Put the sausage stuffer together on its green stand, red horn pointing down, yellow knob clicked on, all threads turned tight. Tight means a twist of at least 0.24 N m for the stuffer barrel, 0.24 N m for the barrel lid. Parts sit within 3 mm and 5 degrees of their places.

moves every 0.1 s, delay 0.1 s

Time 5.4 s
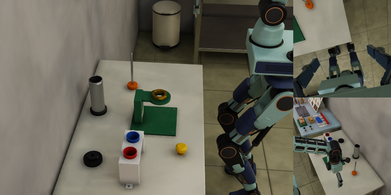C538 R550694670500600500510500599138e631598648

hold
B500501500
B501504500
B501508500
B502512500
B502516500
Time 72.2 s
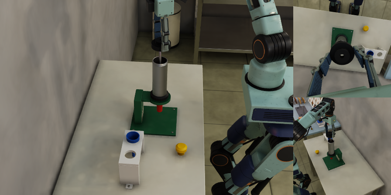C538 R509683576501600501528501404070e583617620

R498505503
R498512505
R498521504
R500526502
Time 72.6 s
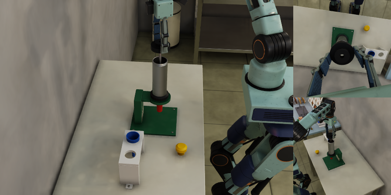C538 R508687577501600501528501404070e583618620

R501526500
R500521500
R500516499
R500512500
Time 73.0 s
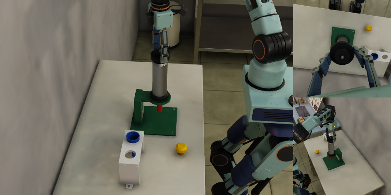C538 R508697578501600501528501404070e581620623

hold
R500502500
hold
hold
R500500500500511500500
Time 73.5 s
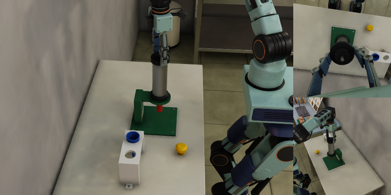C538 R508699578501600501528501404070e580621623

R500500500500524500500
R500500500500537500500
R500500500500547500500
R500501501501552500500
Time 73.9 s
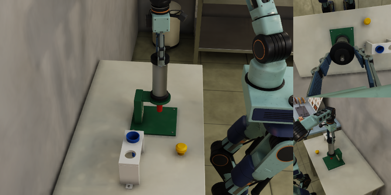C538 R508699577501600500487500401070e584615616

R500501501501552500500
R500501501501551500500
R500501501501553500500
R500501501501552500500
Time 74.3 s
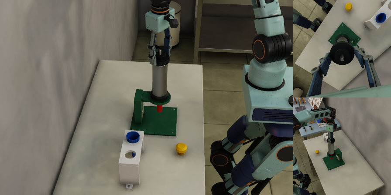C538 R508699577501600499420500439070e588607603

R500501501501552500500
R500501502501552500500
R500501502501552499500
R500501502501553499500e501495482
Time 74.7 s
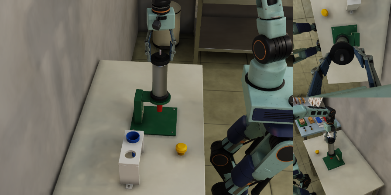C538 R508700577500600498400500503070e589603594

R500501502501552499500
R500500502501553499500
R500500502501552499500
R500500502501552499500
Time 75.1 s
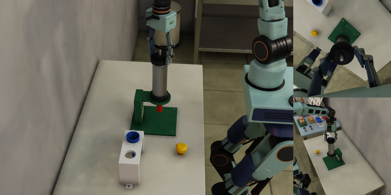C538 R508700577499600499432500573070e591601586

R500500502501552499500
R500500502501552500500
R500500502501552500500e500499497
R500500503501552500500
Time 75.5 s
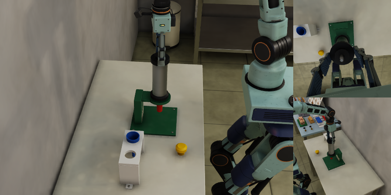C538 R508700577499600500514500599070e591600582

R500501503501552500500
R500501503501552500500
R500501503501552500500
R500501503501553500500
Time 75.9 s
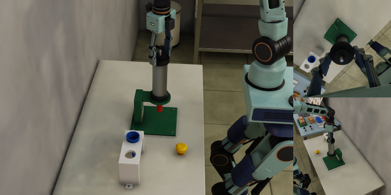C538 R508700577499600500573500568070e590600580

R500501503501552500500
R500501503501551500500
R500501503501552500500
R500501503501552500500
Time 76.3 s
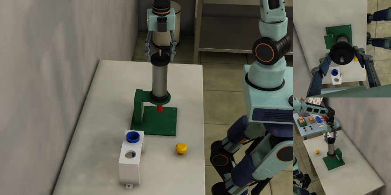C538 R508700577500600500600500496070e590600578

R500501503501552499500
R500501503501552499500
R500501503501552500500e498501502
R500501503501546499500
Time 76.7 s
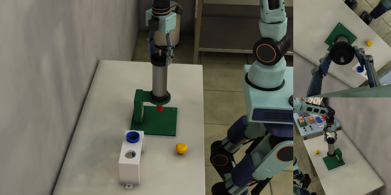C538 R508700577500600500568500426070e590600577

R500501503500537499500
R500500503501522500500
R500500503500506500512
R500500503500485500500
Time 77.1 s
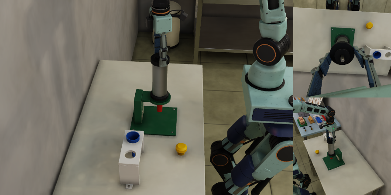C538 R508700577501600500520500402070e590600577

R500500503501468500500
R501501500500456499500
R500501499500449499500
R500501500500446500500
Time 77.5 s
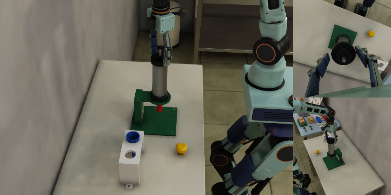C538 R508701578501600501564500423083e590600578

R500500500500446500500
R500500499500446500500
R500500500500446500500e501501506
R500500500500447500500
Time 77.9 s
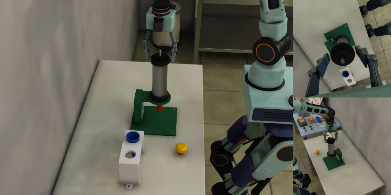C538 R508701577500600501599500484083e590600578

R500500500499447499500
R500500499500447499500
R500500500500446500500
R501500500499447500500
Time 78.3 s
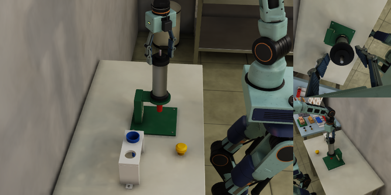C538 R508701577500600501580500559083e590600581

R500500500499447500500
R500500500500446500500e499501508
R500500500500447500500
R500500500500447500500
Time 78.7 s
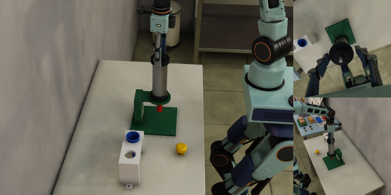C538 R508700577500600500512500599083e590601583

R500500500500446500500
R500501500500447500500
R500501500500447500500e498504515
R500500500500446499500
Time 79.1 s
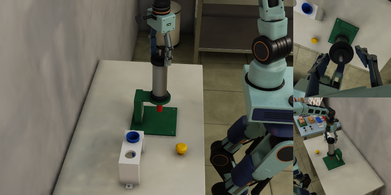C538 R508701577500600500430500571083e590602588

R500500500500447499500
R500500499499446500500
R500500499499451500500
R500500500500468500500
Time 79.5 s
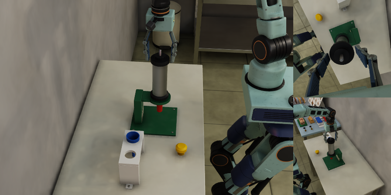C538 R508701577501600500400501509083e589603594

hold
hold
hold
R500500500500486500500e499504511
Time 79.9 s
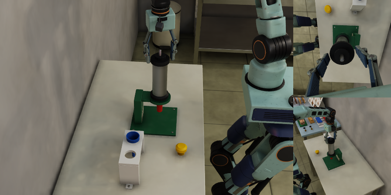C538 R508701577501600500402501481083e588604597

R500500500500473500500
R500500501499480500500
hold
R500500499500499500500
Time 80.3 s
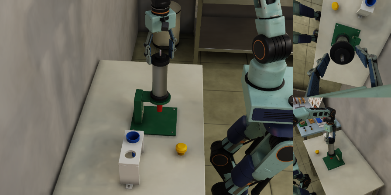C538 R508701578501600500410501457083e588606602

hold
R500500500500502500483
R501500500500510500500
R501500499501520500500
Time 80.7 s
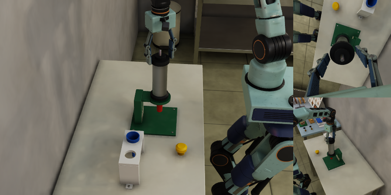C538 R508701577501600500410501457082e588606602

R500500498501534500500
R501500499500547500500
R501500499500553500500
R500500499501555500492
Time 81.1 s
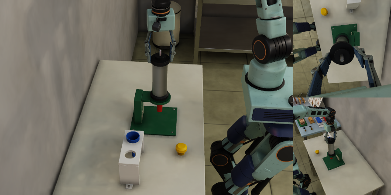C538 R508701577500600500400500504071e589603594

R500500499501556500500
R500500500501555500500e501497488
R500500500501554501500
R500500500501555501504
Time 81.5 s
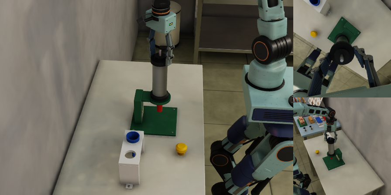C538 R508701577501600500435501576070e590601586

R500500500501555500500
R500500500501554500500
R500500500501554500500
R500500501501555500500
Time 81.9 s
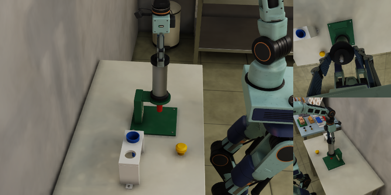C538 R508701577500600499511501599070e590601582

R500500501501555500500
R500500501501555500500
R500500501501555500500e499500500
R500500501501554499500
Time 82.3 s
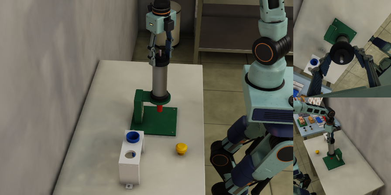C538 R508701577500600499587501550070e590600580

R500500501501554499500
R500500501501555499500
R500500501500555499500
R500500502500555500500
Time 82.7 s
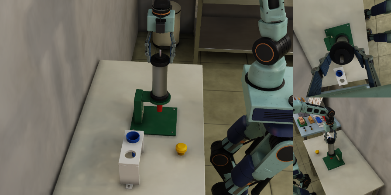C538 R508701577500600500598500481070e590600579

R501500501500555500500
R501500501500553500500
R501500501500547500500
R501500501500538500500
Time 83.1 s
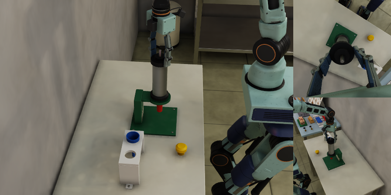C538 R507701577500600500553501415070e590600577

R501500501500523500500
R501500501500507500512
R501500501500487499500
R501500501500470499500
